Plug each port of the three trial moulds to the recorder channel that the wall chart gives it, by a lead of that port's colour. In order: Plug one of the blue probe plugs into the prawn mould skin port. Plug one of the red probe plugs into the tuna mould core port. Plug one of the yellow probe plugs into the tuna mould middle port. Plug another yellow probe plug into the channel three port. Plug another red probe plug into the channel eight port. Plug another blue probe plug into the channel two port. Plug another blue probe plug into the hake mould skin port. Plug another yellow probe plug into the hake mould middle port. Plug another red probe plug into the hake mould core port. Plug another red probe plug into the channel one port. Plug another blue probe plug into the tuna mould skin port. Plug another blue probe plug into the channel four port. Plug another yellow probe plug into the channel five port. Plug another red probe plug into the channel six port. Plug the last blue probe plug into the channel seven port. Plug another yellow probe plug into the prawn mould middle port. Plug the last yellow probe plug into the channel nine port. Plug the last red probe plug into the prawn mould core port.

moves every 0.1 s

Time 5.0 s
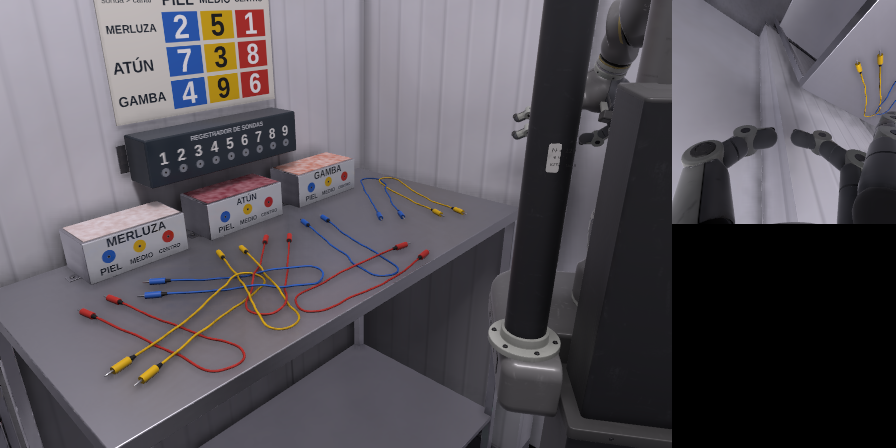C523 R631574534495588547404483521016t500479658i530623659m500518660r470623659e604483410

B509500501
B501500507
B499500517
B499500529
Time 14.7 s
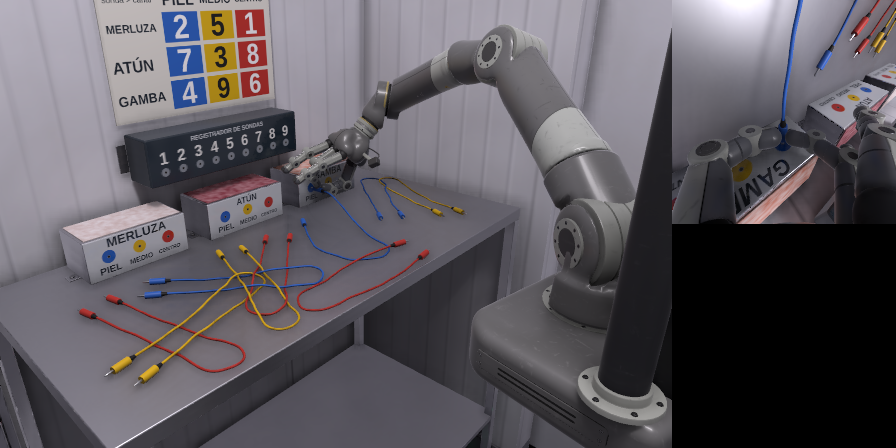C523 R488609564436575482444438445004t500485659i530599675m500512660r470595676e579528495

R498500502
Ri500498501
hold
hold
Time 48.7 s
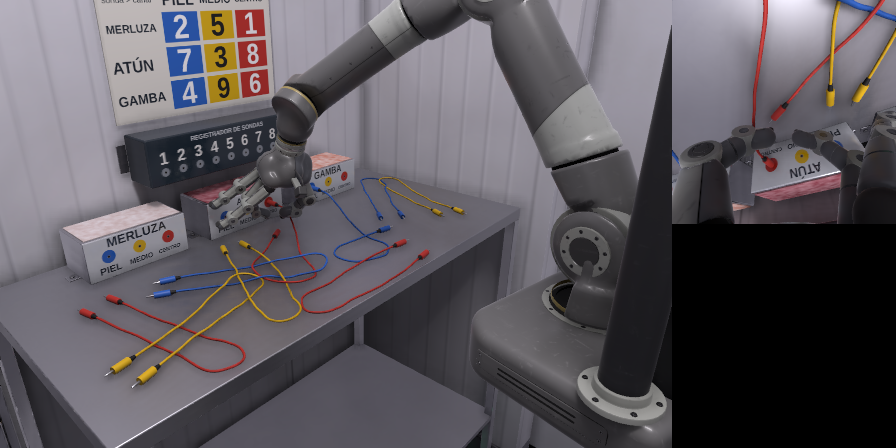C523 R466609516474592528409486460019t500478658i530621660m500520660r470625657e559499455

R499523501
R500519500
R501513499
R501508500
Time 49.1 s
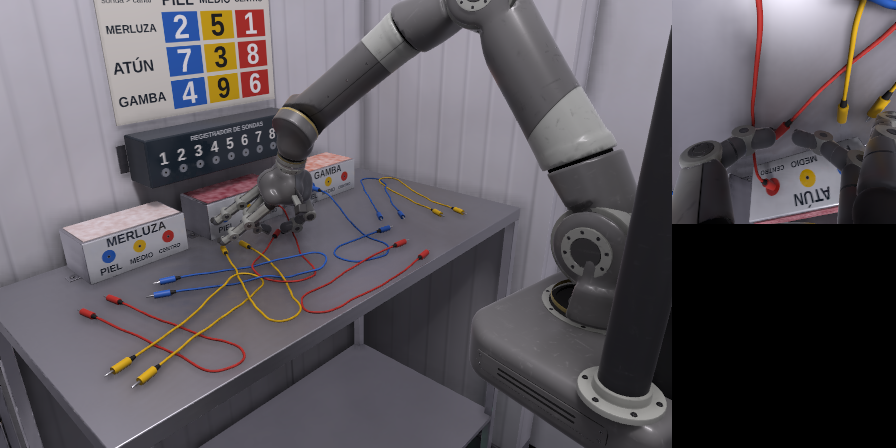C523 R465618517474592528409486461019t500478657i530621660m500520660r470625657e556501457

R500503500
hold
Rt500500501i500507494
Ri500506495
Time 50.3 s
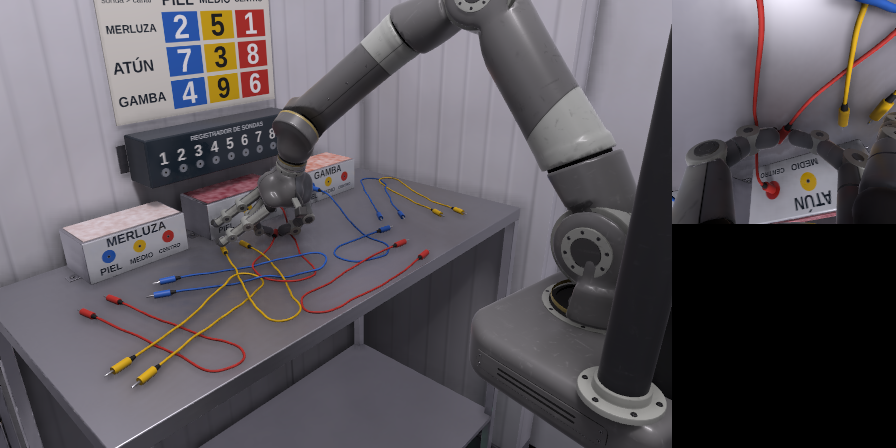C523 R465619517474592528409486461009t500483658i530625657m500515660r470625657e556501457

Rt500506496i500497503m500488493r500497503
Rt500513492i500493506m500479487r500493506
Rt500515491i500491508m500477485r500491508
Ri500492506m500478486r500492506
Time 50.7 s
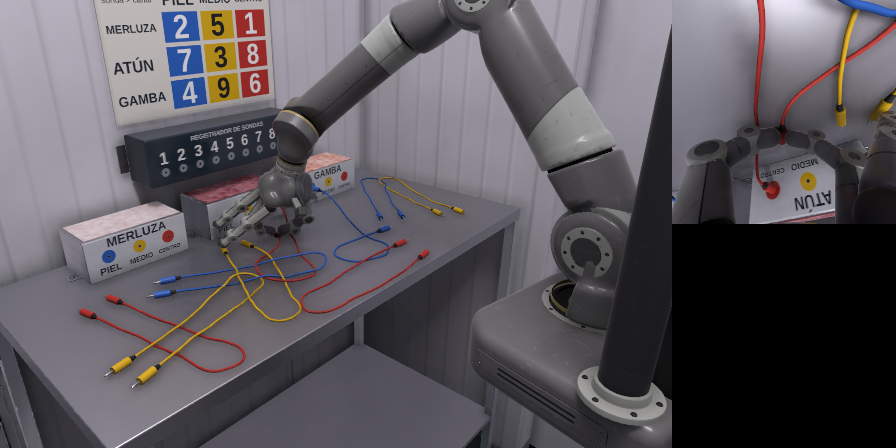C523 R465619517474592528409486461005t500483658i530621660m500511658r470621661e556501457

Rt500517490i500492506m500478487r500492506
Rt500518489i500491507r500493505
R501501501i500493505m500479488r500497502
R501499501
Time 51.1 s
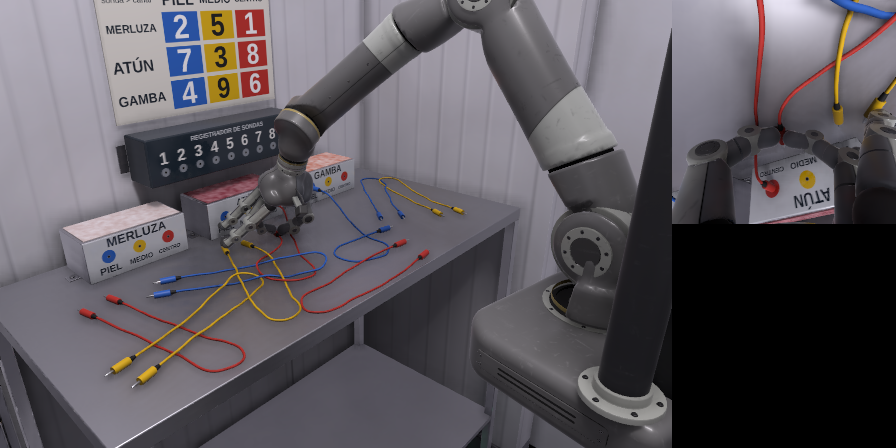C523 R465618516473592527409485461003t500483660i530614666m500509657r470607671e557501458

R500493500
R500485499t500519487i500494504m500478487
R500477497i500494504
R501470498500500501500
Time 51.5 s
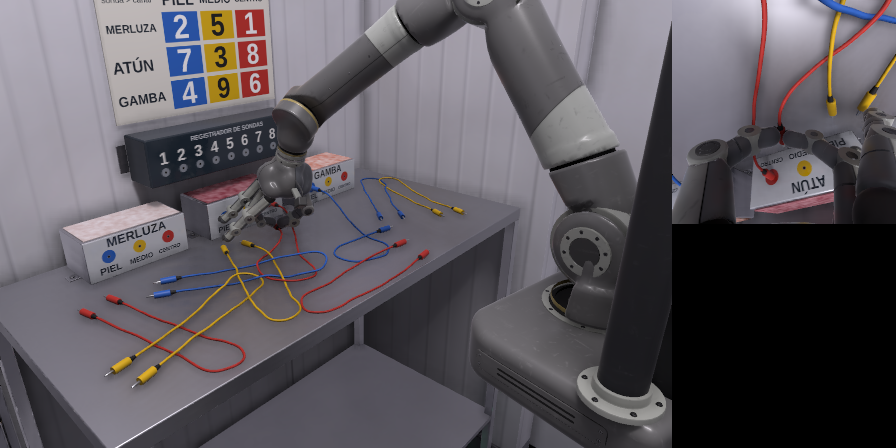C523 R466613516474592528409486461003t500483660i530607670m500509658r470605672e559499455

R504460503497498505500
R508459508494495509500
R512467514492493514500e535493508
R513476518491492517500t500518488r500503498e534498513
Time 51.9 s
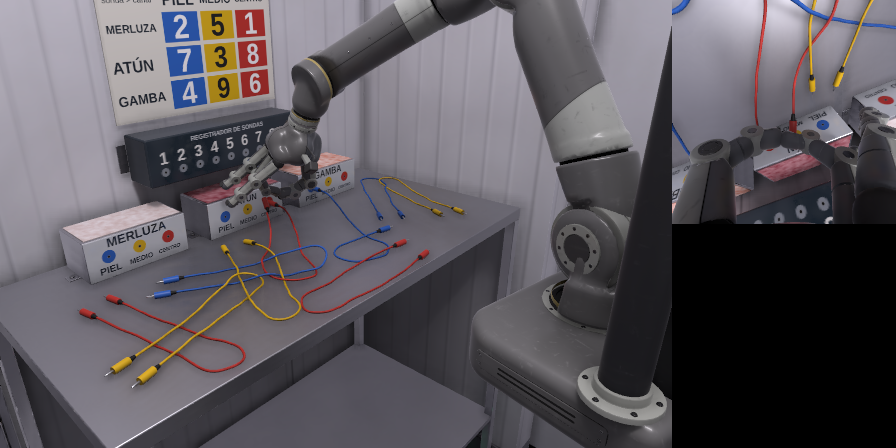C523 R467598518464591521413475458000t500487658i530605672m500504656r470605672e571495455

R513482520489492518500m500482489e532504520
R512486519490492516500e526508522
R507493512494495510500m500481489
R501498504
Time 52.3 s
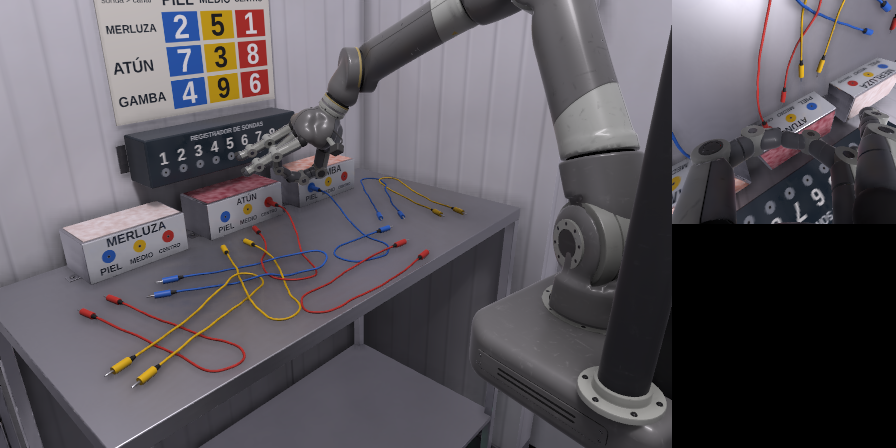C523 R472590525442581503427450454000t500487658i530605672m500505656r470605672e581496463

hold
Rt500514490i500498501m500483490r500500499
Rt500511493i500494503m500489494r500497502
R499500500t500508494i500493504m500492496
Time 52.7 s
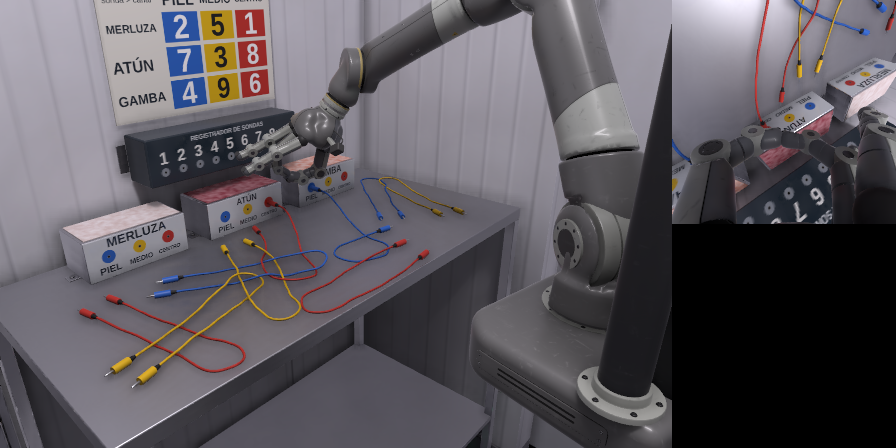C523 R472590525441581503427449454000t500487658i530602674m500505656r470602674e581497463

R493504499504499496500t500504496i500501499m500497498r500505497
R485511498509497491500t500496498i500513491m500508501r500510494
R475517496513496487500t500490500i500519488m500516503r500516488e469504496
R470521496517495484500t500489500i500516489m500516504e462507496
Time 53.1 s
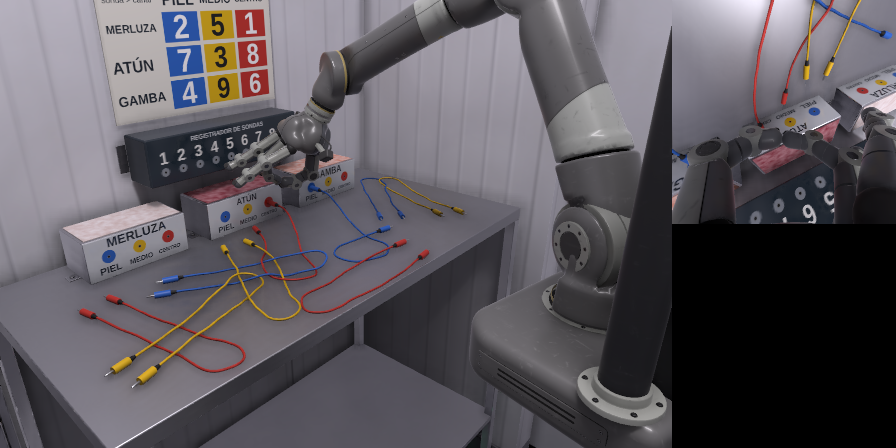C523 R466595524450586510424463446004t500484657i530610668m500511657r470609670e573498462

R470523497519495484500t500492501i500515489r500511491e460509495
R472523496518496486500t500497500m500504501e462510494
R482521497513498491500m500500501e472508494
R492519497508499496500t500501500
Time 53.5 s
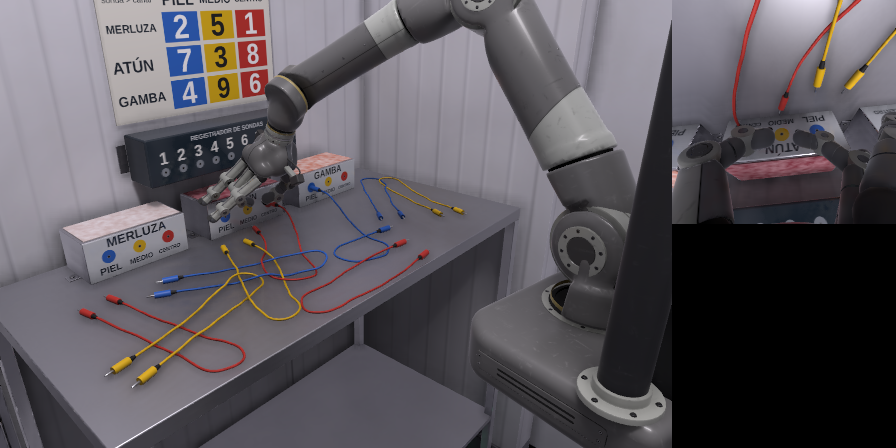C523 R455605523466590528424491436021t500477658i530624658m500521660r470614666e558502460

R497512499r500506495
R498506501501500499500m500499500r500508494
Rt500501500
Rt500501500m500499500r500507494
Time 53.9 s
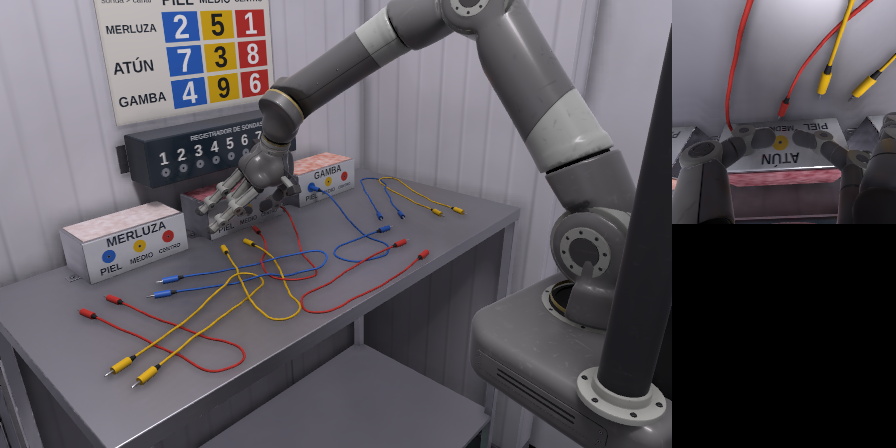C523 R454608523467589531424495435020t500478658i530624657m500520660r470617664e555503460

Rt500502500m500499500r500506495
Rm500499500
R500502500t500501500r500505496
R499510499
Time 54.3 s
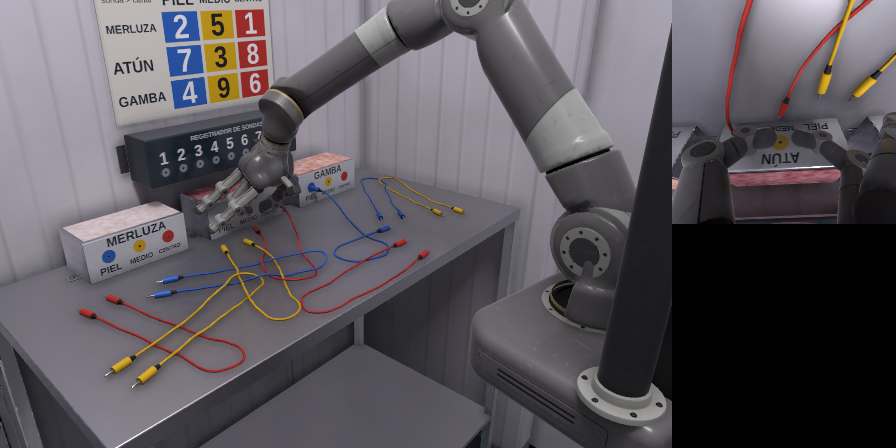C523 R454609523467589531424495435017t500479658i530624657m500519660r470623658e555503460

R499520498
R499523498
R500520500
R501513500
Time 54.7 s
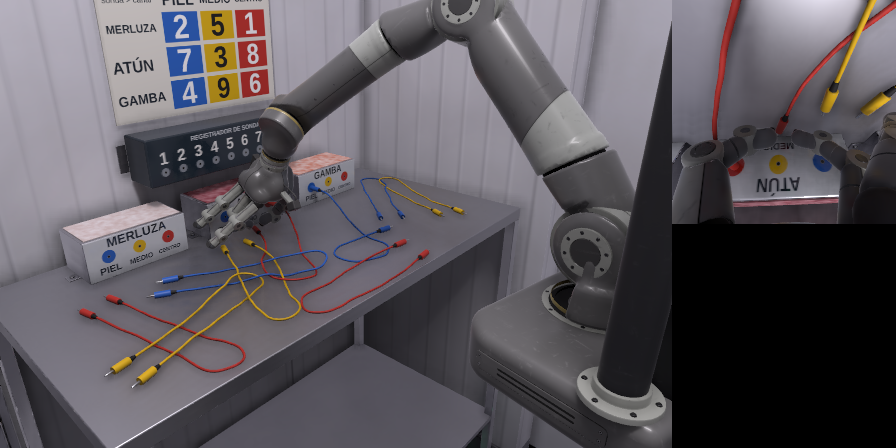C523 R454617523467589531424495435017t500479658i530624657m500519660r470625657e552506462

R500509499
R500505499
hold
hold
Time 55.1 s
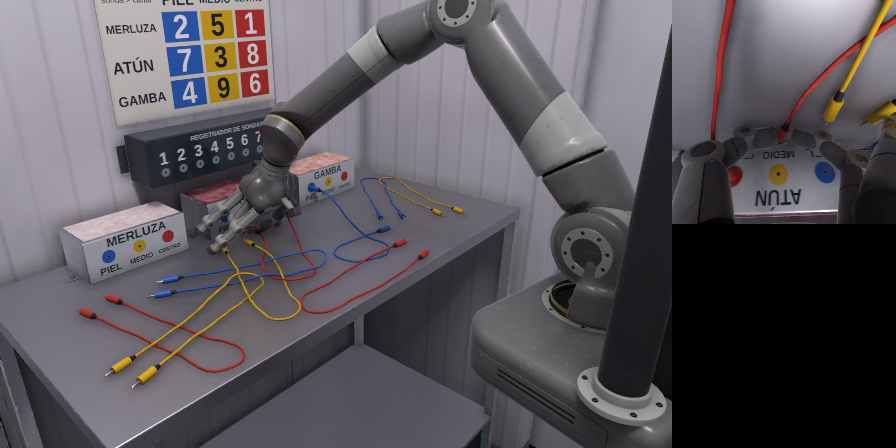C523 R454620523467589531424495435017t500479658i530625657m500519660r470625657e551507462

hold
Rt500503500m500497500
Rt500504500m500495500
Rt500504500m500495500
Rt500504500m500495500
Rt500504500m500495500
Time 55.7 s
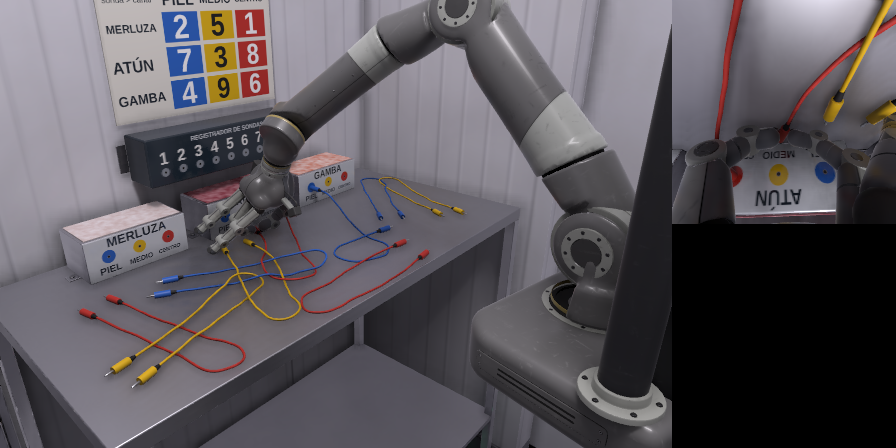C523 R454620523467589531424495435008t500483658i530625657m500514660r470625657e551507462

Rt500501500m500495500
Rt500502499i500499501m500495498r500499501
Rt500504497i500496503m500493496r500497503
Rt500505497i500495504m500493496r500495504
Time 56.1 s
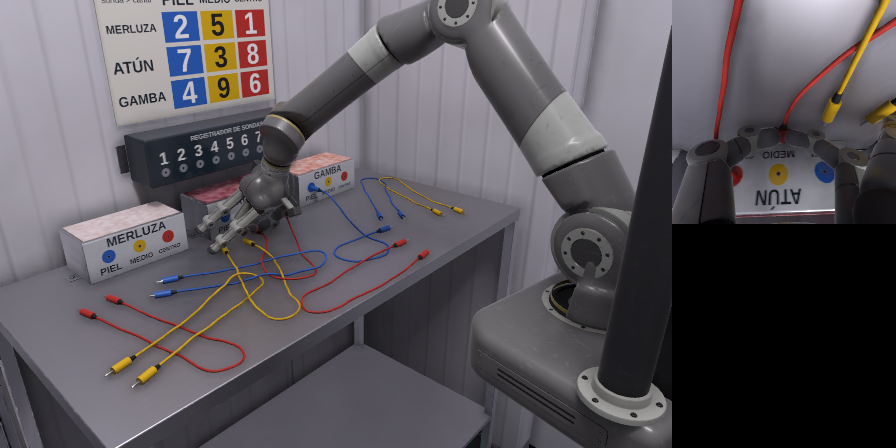C523 R454619522467589531424495435005t500484659i530625657m500511661r470624657e551507462

Ri500494505m500492496
R500501501501500500500t500506497i500492506m500491495r500497503
Rm500490495r500494504
Rt500507496i500492506m500489494r500493505
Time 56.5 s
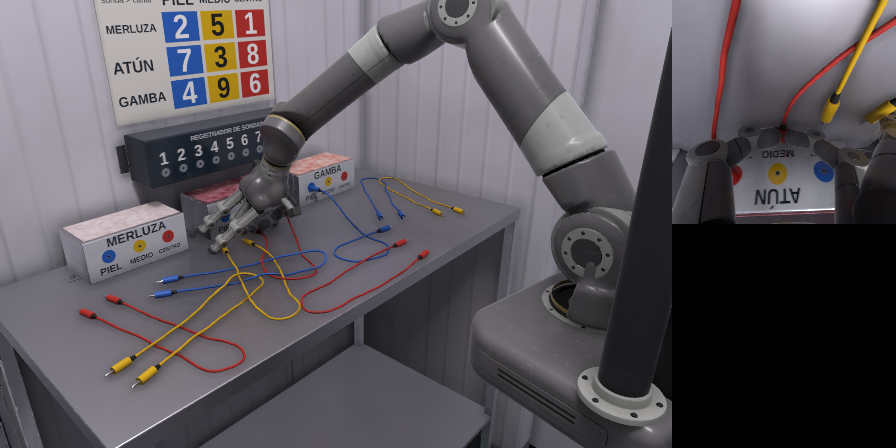C523 R454619522467589531424494435005t500484658i530621660m500511660r470619662e552506462

R501501501
R501500501t500508495m500488493r500495503
hold
R501500501t500509495i500493505m500486492r500496503
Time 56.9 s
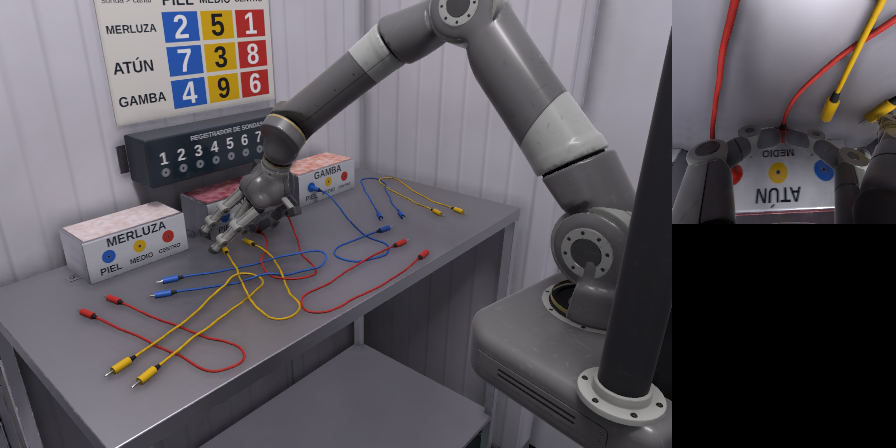C523 R454619522467589531424494435004t500484658i530620661m500511660r470611667e552506462

R501497499
R502494497t500510494i500493505m500485491r500497502
R503490494t500511494i500494505m500484491r500497502
R504485491i500494504m500483490r500497502
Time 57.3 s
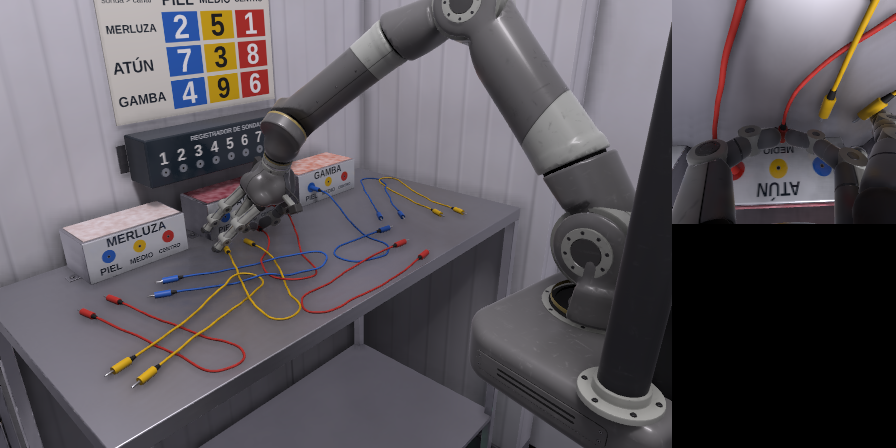C523 R455617522467589532424495436004t500484659i530614665m500511660r470608669e553505460

R505480486t500512493i500493505m500483489r500496502
R508479483t500509495i500492505m500486492r500493504
R508481483t500508495i500492505m500487493r500493504
R506485486i500492505r500492504
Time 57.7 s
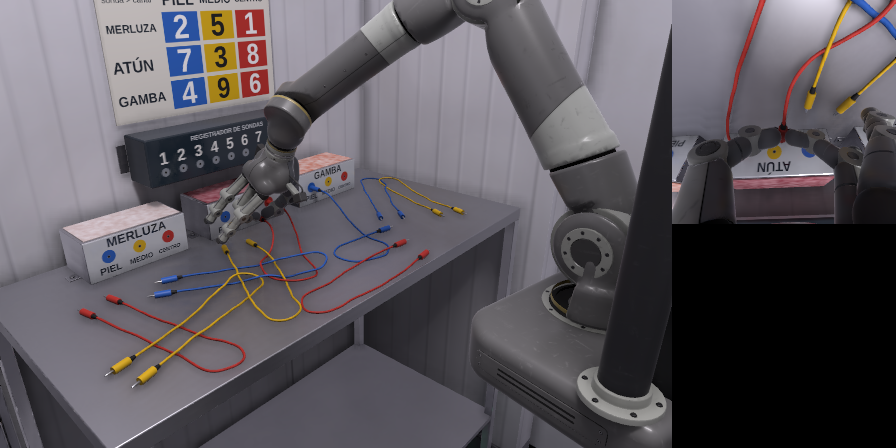C523 R458608515467589532424495435004t500484659i530605671m500511661r470602673e558499454

R503492492i500492504
R501497498r500496502
Rr500498501
R500500500i500497501m500487492r500498501
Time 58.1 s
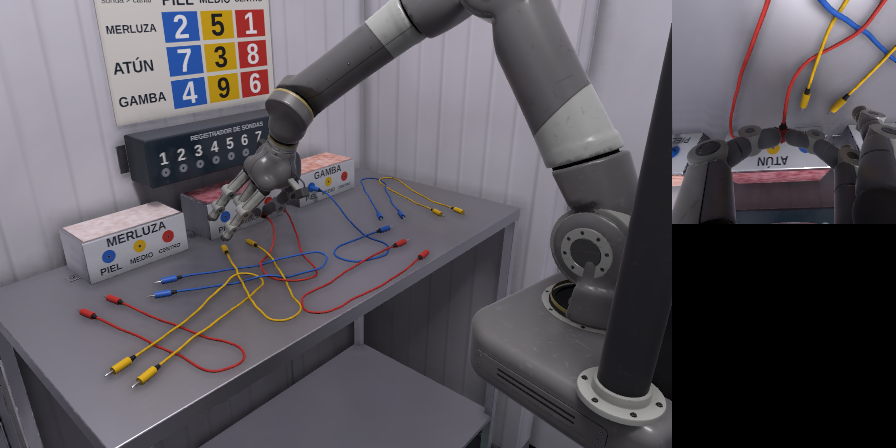C523 R459606513467589532424495435004t500484659i530597675m500511661r470596676e559497452

hold
hold
hold
R501493501499500501500
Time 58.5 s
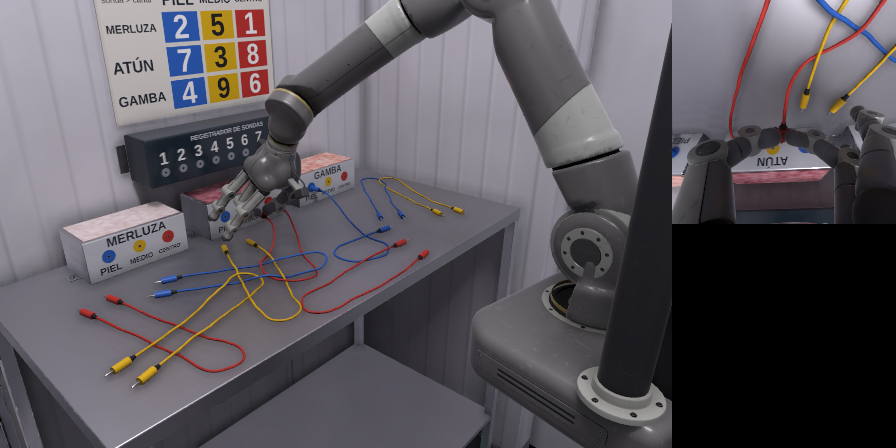C523 R459606513467589532424495435004t500484659i530595676m500511661r470595676e559497452

R502486503498500502500
R506481508495499505500
R510481512492498509500
R514482517490498512500t500509494m500486491e531498515
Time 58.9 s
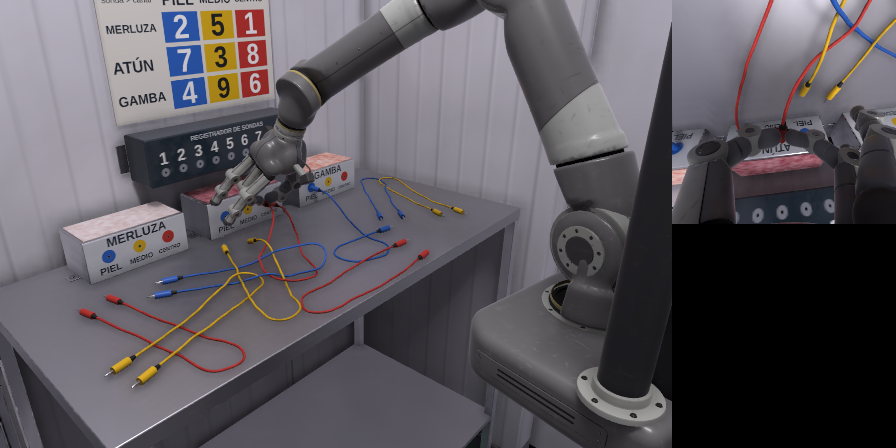C523 R461599515460588525425485435004t500484659i530595676m500511661r470595676e567496455

R516483519488498513500t500511494m500484490e530500517
R515484520487497514500t500512492m500482488e530504520
R515486520487497515500t500514491m500479486e531508524
R516486521487497515500t500515490m500477484
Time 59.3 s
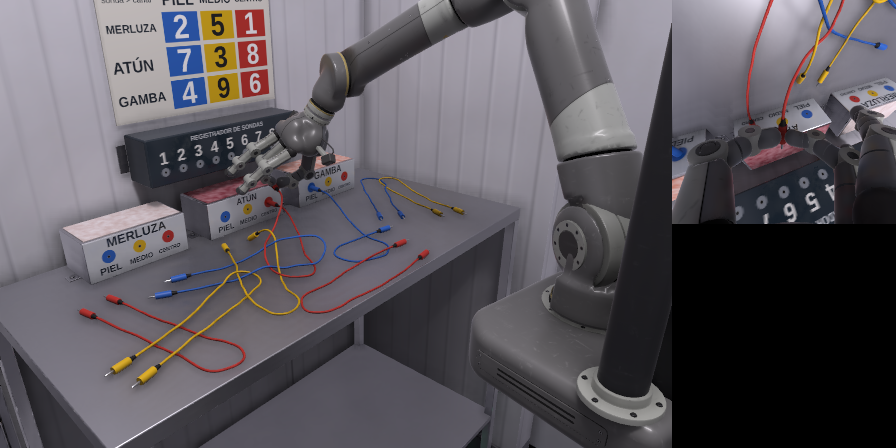C523 R467592523443582508433459438004t500484659i530595676m500511661r470595676e579497463

R516486521487497515500t500517489m500475483
R516487521487497515500
R515487520487497515500
R515487520487497515500t500517488
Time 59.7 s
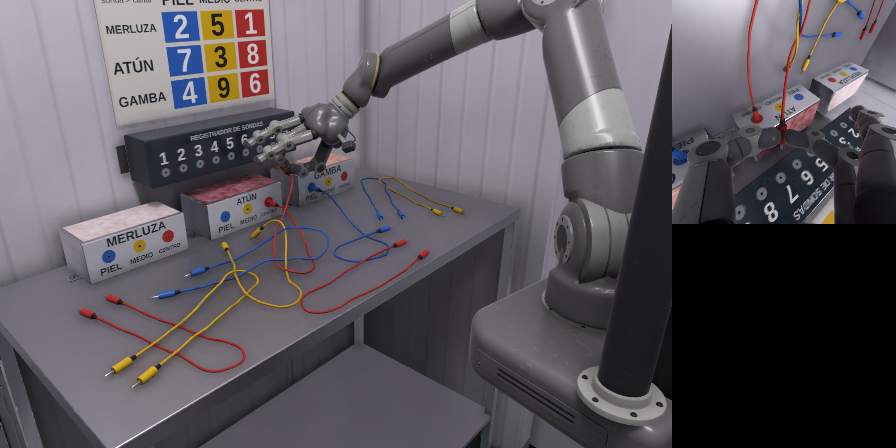C523 R473585532427568490446435446004t500484660i530595676m500511660r470595676e593505477

R515488521486497515500
R513489523486497515500
R510491525487497514500
R504494526488497512500
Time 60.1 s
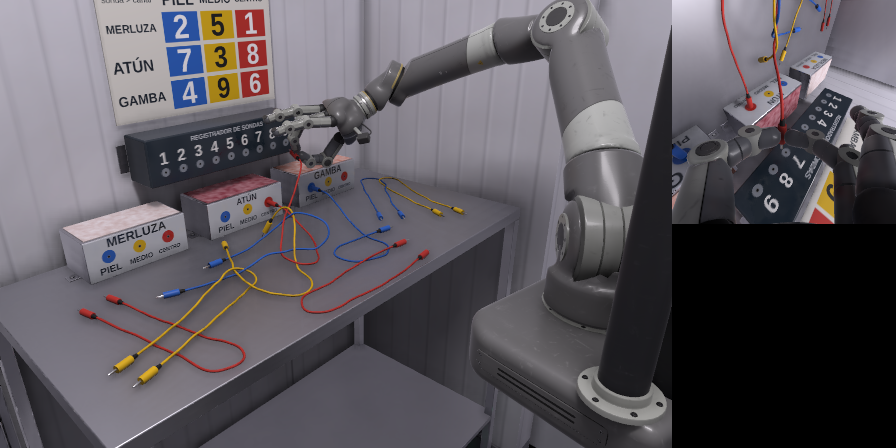C523 R478580541416549475464416459004t500484660i530595676m500510660r470595676e602519490

R499498526489498510500
R495502520494499506500
R494504513498500503500
R494503506
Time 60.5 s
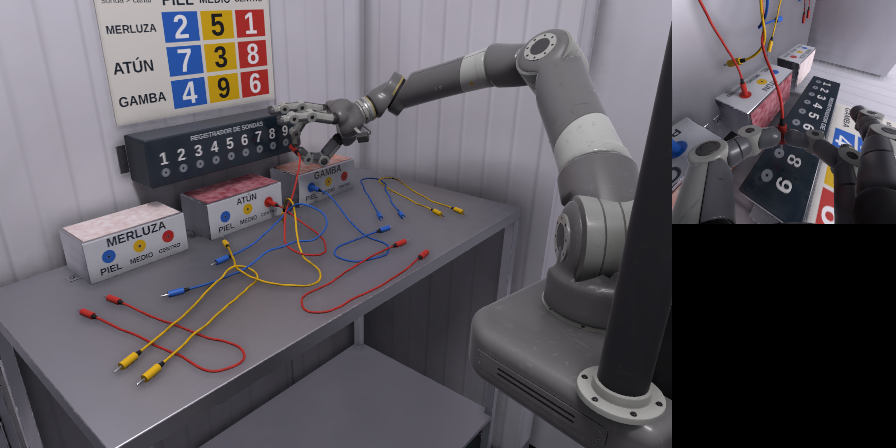C523 R476580550413538469473410467004t500484660i530595676m500510660r470595676e599531498

R496502503
R498501501
R499500500
hold
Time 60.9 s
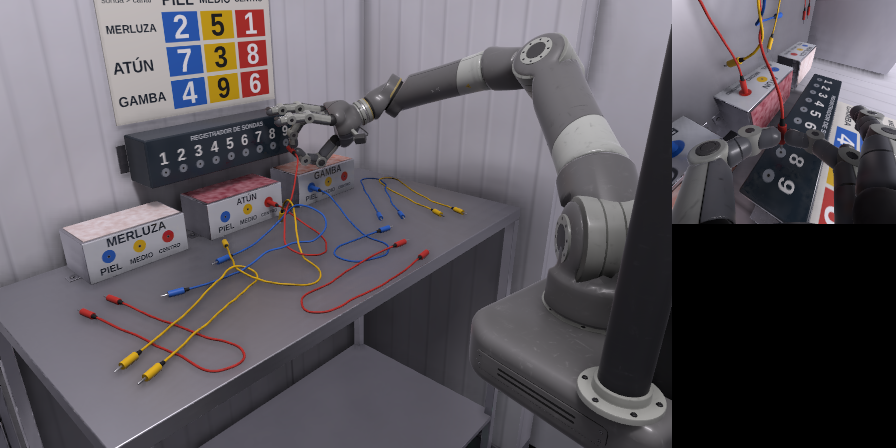C523 R475580551412537469473409467004t500484660i530595676m500510660r470595676e598532499

hold
R500499500t500518487m500477484
hold
hold
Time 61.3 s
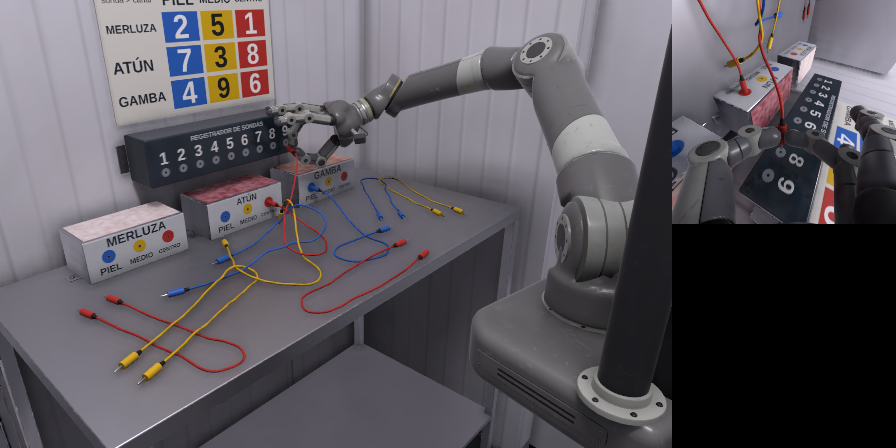C523 R475580551412537469473409467004t500484660i530595676m500510660r470595676e598532499

R499500501499496497500
R498499502497492495500
R497500502496489494500
R498500502497488493500
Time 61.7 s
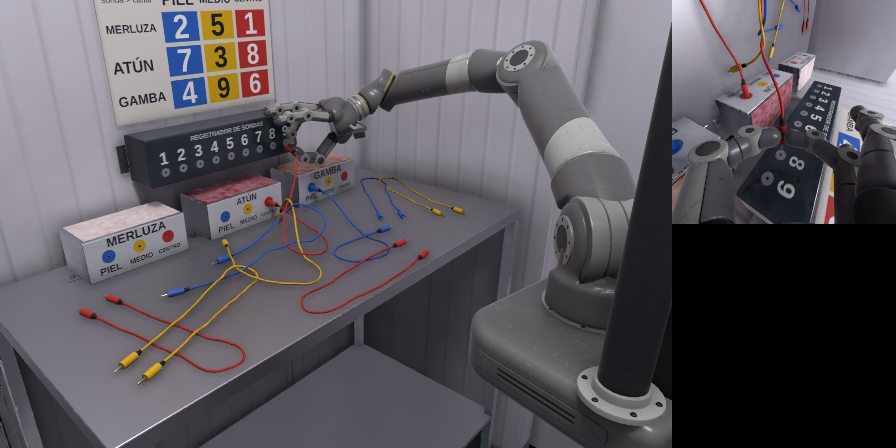C523 R474580551417540462471410468004t500484660i530595676m500510660r470595676e590537501

R498499502497489493500
R497499501496489494500
R498500502496490495500
R499501502497492495500
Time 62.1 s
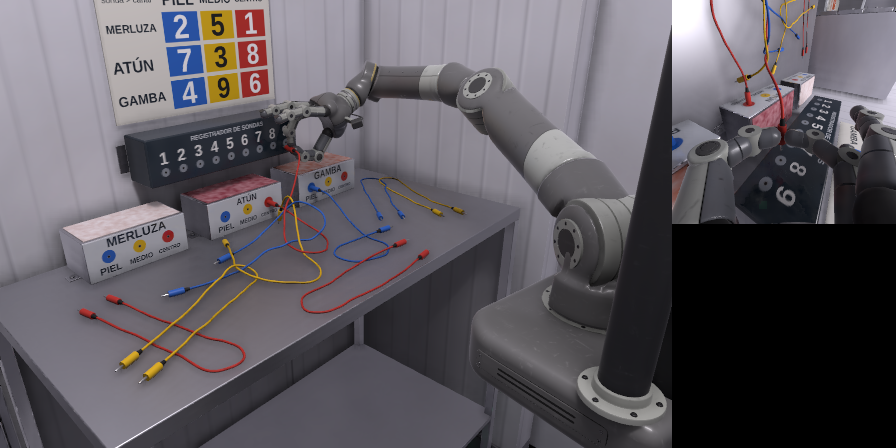C523 R474580552430546446468411467004t500484660i530595676m500510660r470595676e572549504

R499500499497495497500
R498499497
R499500498499499499500
Rt500516489i500498501m500481489r500498500
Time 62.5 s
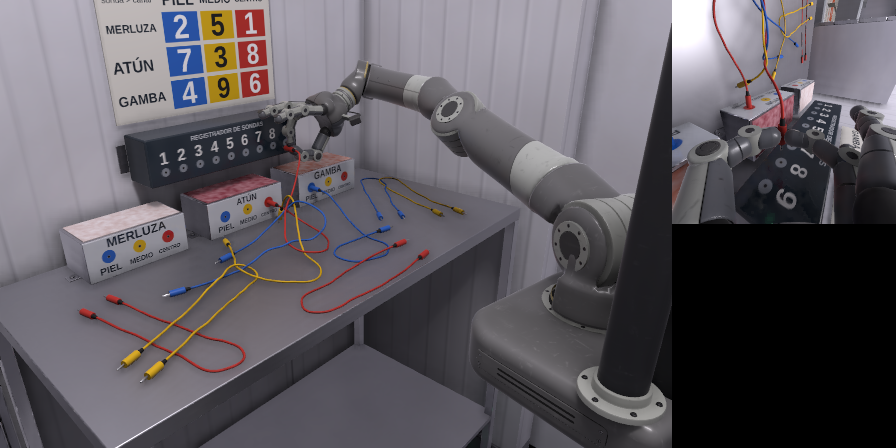C523 R473579552434547441466412467004t500484660i530595676m500510660r470595676e561559504

R499501499500499500500t500512491i500496502m500486493r500496502
Rt500510492m500490495r500497501
Ri500499500r500500501
Rt500509494i500502499m500488493r500502499
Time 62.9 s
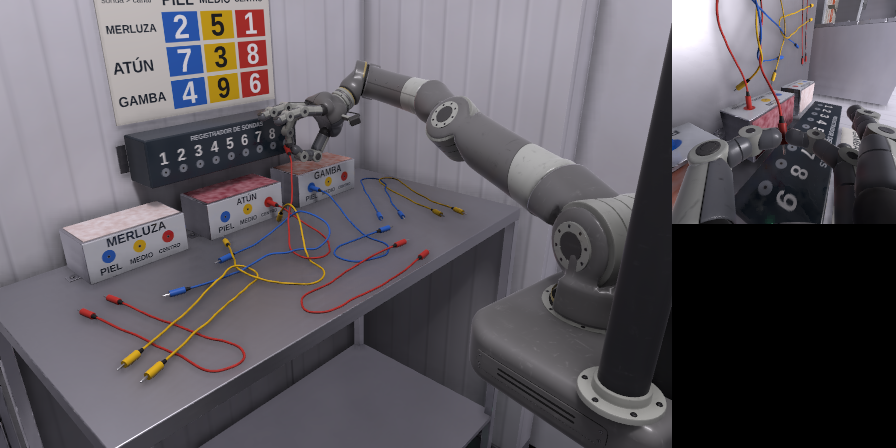C523 R473580551434547441467412467003t500486657i530591678m500512662r470592678e560560503

hold
Rt500505498m500486491
Rm500485489
Rt500505499i500501500m500487491r500501500
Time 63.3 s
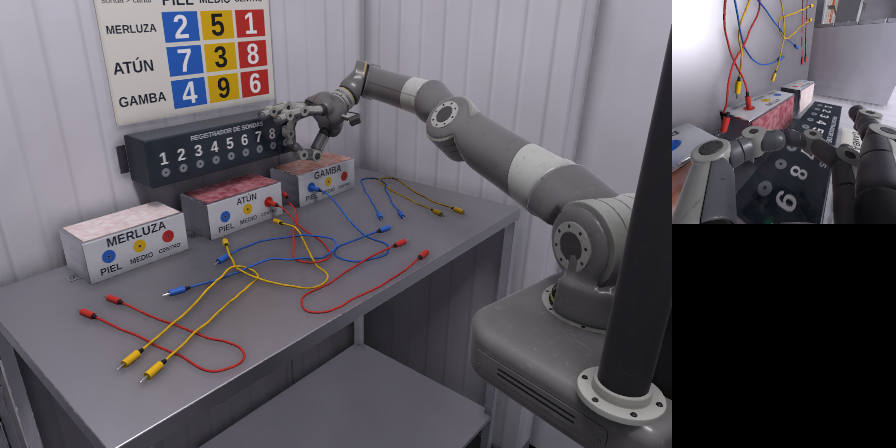C523 R473580551434547441467412467000t500490654i530593677m500507660r470594677e560560503

Rt500507498m500485490
Rt500508497m500483488r500501500
Rt500510496m500480487
Rt500511494m500478484
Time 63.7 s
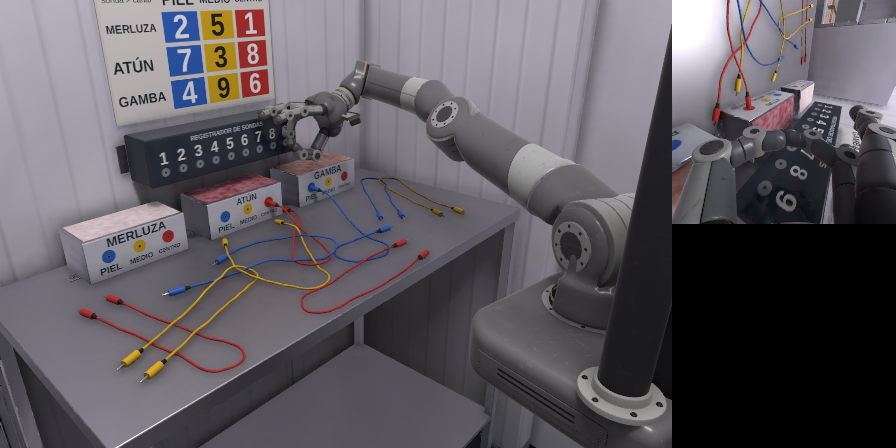C523 R473580551434547441467412467000t500490655i530594677m500507660r470595677e560560503

Ri500497501m500479485r500497501
Rt500507497i500493503m500484489r500493503
Rt500504498i500492503m500488492r500492503
R500502499503501498500t500500499i500501500m500493494r500501500
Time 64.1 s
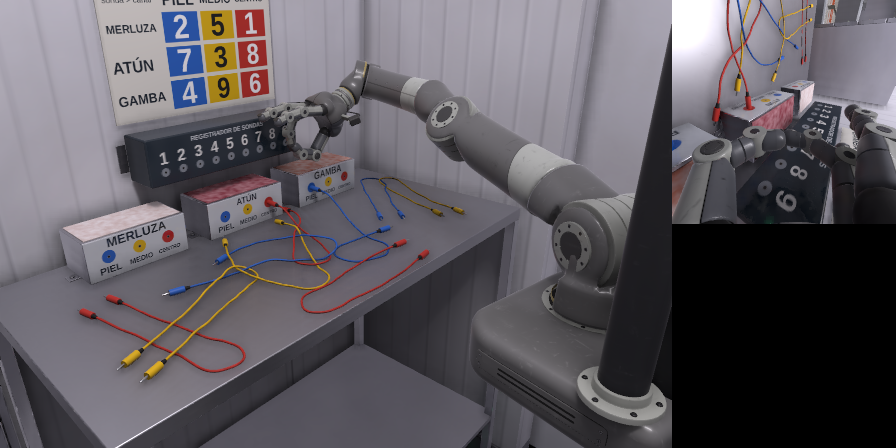C523 R473580551434547441466412467000t500490655i530588679m500507660r470589679e560560503

R499504495506502497500t500491501i500517492m500506498r500517492
R500503493508502496500t500483503i500527486m500516500r500524487
R498504492510502495500t500483504i500529482m500518501r500530480
R496508490513503493500t500489502i500519486m500513502r500521485
